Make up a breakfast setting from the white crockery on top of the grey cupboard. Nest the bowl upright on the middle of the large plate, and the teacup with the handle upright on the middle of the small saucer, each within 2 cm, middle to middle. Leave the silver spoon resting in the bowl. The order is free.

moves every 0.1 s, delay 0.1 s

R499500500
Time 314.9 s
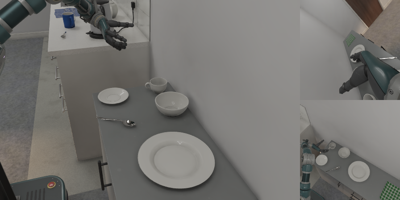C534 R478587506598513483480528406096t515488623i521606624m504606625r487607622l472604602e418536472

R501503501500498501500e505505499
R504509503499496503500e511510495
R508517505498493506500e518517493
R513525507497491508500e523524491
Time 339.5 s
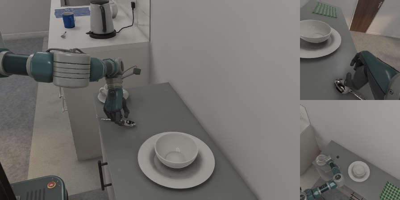C534 R475659454527596496478502402014t517526606i518566607m506543574r490540566l478539559e447580412

R486505524499493507500e502505520
R490504516500495505500e502499516
R494502509500497503500e500498508
Re501498504
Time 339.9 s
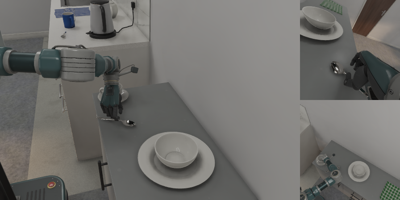C534 R470662463518598498487500401014t518526607i518567608m506543575r490540566l478539559e448581418

R499500501
hold
hold
hold
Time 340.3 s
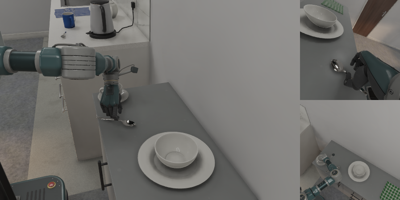C534 R470662463517599498488500401014t518526607i518567608m506543575r490540566l478539559e448581419

hold
R499500500
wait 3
R499507500
R499515500
R499520501
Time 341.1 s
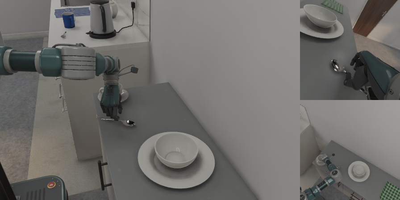C534 R470664463517599498488500401014t518526607i518567608m506543575r490540566l478539559e448583419

R499520501
R499517500
R499513500
hold
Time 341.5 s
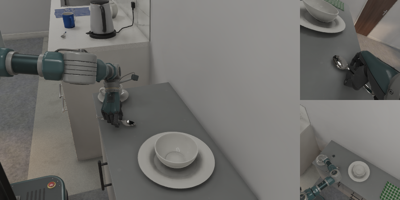C534 R470672463517599498488500401014t518526607i518567608m506543575r490540566l478539559e448586421

hold
Rt499499501
R499501500
Rt500502500i500497500
R498495500t500505500i500495500
R498490500i500495500
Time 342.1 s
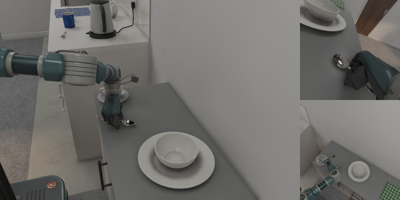C534 R470673463517598498488500401013t517527606i518567608m506543575r490540567l478539559e448587421

R499490501i500495500
Ri501495500
Rt500501500i501495500
Rt500502500i501495500
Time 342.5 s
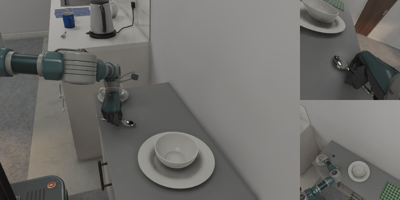C534 R470670463517599498488500401005t517532606i518560608m506543575r490540567l478539559e448586420

Rt500503500i500495500
Rt500504500i500495500
Rt500504500i500495499
Rt500499500i500499499
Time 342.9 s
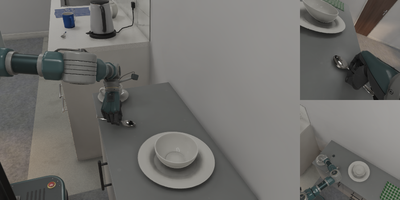C534 R470670463517599498488500401000t517535606i519554608m506543575r490540567l478539559e448586420

Rt500501499i500498498m500500499r500500498
Rt501503498i501497498m500500497r500500497l501501497
R499498500r500500497
R499491500i500496499m500500497r500500497
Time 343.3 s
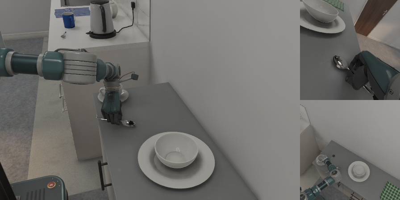C534 R470670463517599498488500401000t518535606i519553607m506543573r490540564l479539557e448585420

R499482500t500503499i500497499m500500497r500500497l500500498
R499471500t500503499m500500497r500500497l500500498
R501461499i501497499m500500497r500500497l500501498
R507457492500500502500m500500497l500501498e498464491
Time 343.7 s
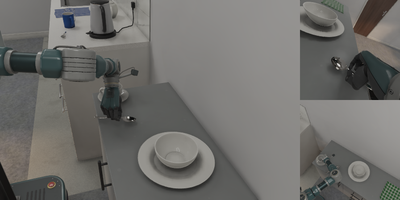C534 R470661463517599498488500401000t518536606i519552607m506543569r490540561l479540555e448579417

R514458483500499503500e496463484
R523467474501497505500t500504498m500500497r500501498l500501498
R529478466501496507500
R533484462500496507500
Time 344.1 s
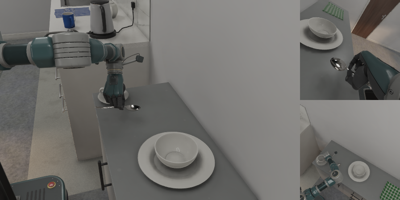C534 R478645454511599499491501400000t518536606i520552608m507543565r490541558l478541552e446567408

R532486462500496506500m500501499r500502499
R532486463500496506500
R532487462500496506500
R532487462500496507500
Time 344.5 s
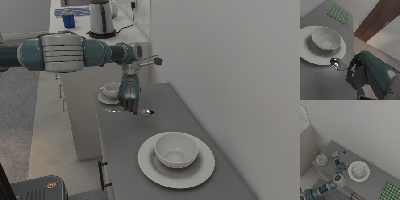C534 R490640439502600500496500400000t518536606i520552608m506544564r490542557l478542552e444566401

R533487462499496507500
R533487463499495506500
R532488463499495506500
R531496464499496506500
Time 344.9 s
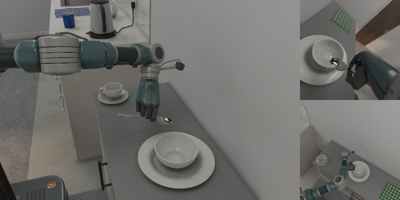C534 R504634422491600500502500400000t518536606i520552608m506544564r490543557l478542552e443566398

R529506467499496505500
R519520478499497503500
R508529490
R501527498500499500500
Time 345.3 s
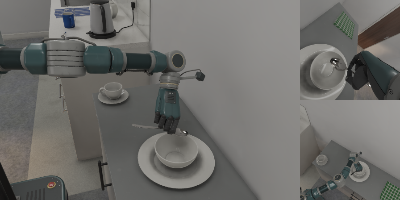C534 R517639407483598499508500400000t518536606i520552608m506544564r490543557l478542552e446574404

R499517501
R498508502
hold
hold
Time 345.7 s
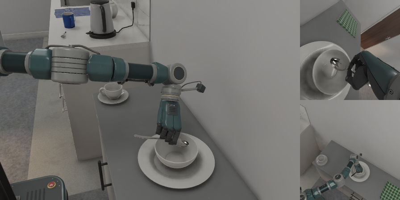C534 R517646407482598499508500400000t518536606i520552608m506544564r490543557l478542552e446577405

hold
hold
hold
R498498501
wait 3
R498508500
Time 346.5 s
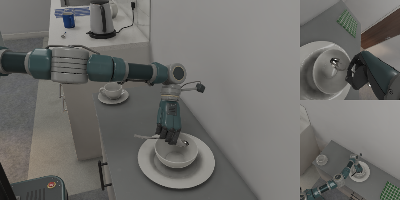C534 R517646407483598499508500400000t518536606i520552608m506544564r490543557l478542552e446576405

R498517499
R498522499
R498521499
R498517499
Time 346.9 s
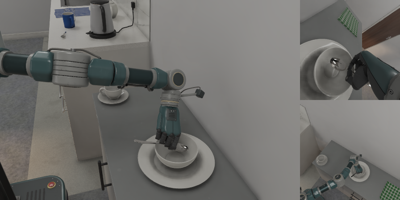C534 R517652407483598499508500400000t518536606i520552608m506544564r490543557l478542552e446580406

R498511500
R498505501
R498501501
hold
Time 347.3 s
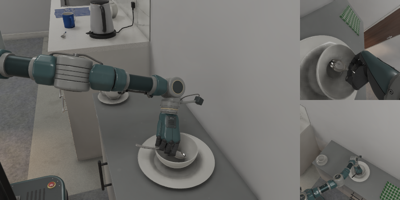C534 R517658406483598499508500400000t517536606i520552608m506544564r490543557l478542552e446584407

hold
Rt501502499i500498499
Rt501500500i500499500
Rt500499500i500501500
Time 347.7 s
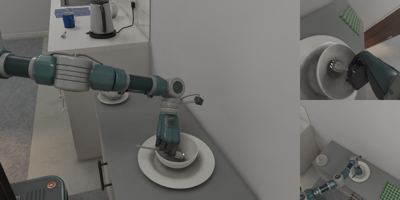C534 R517658406483598499508500400000t518536606i520552608m506544564r490543557l478542552e446584407

Rt500498500i500502500
Rt500497500i500503500
Rt500493502i499510500m500499504r500498503l501498502
Rt500495501m500499507r500498504l500499503
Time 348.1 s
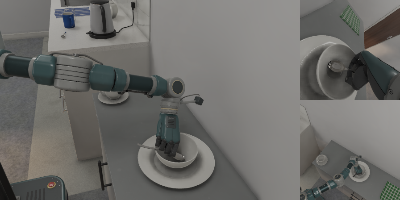C534 R517658406483598499508500400001t518533606i520555608m506544564r490543557l478541552e446584407

Rt500499500i499506500m500499507r500499503l501498504
Ri499502500m500500505r500498503l500499505
Rm500500503r500498503
R498494500m500500502r500499503
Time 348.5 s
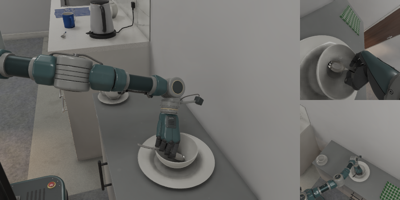C534 R517658406483598499508500400007t518531607i518563608m506543572r491540562l479539557e446584407

R498486500l500500502
R497475501500500499500t499495500i499505500
R495465501500500498500t499490501i499511499r500501501
R490459501500500494500t498487501i498514499r500501501
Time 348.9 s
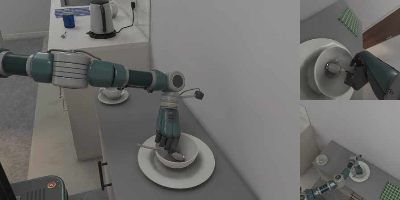C534 R517650407484599499508500400011t517528607i517566608m506543574r491539564l478539560e446580405

R482458502501500488500t498489501r500501501
R478462502502500485500t498494500
R478467502502500485500t500498499i500502500
R482475503501500488500
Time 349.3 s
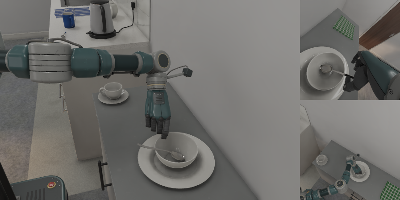C534 R509632407505600500508500400030t515516607i516578607m506543574r491540566l478539560e437565386

R488482503501500491500
R493490502501500495500
R496496501
hold
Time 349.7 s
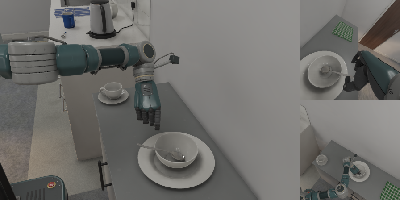C534 R506626407514599501508500400030t516516607i516578607m506543574r491540566l478539560e434562380

hold
hold
hold
hold
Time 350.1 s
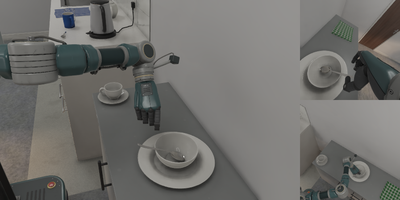C534 R506627408514599501508500400030t516516607i516578607m506543574r491540566l478539560e434562380

hold
hold
hold
hold
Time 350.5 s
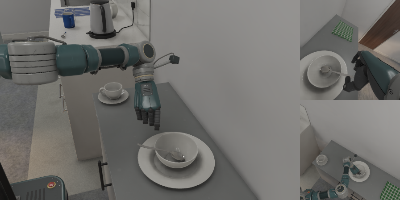C534 R506627407513599502508500400030t516516607i516578607m506543574r491540566l478539560e434562380

done
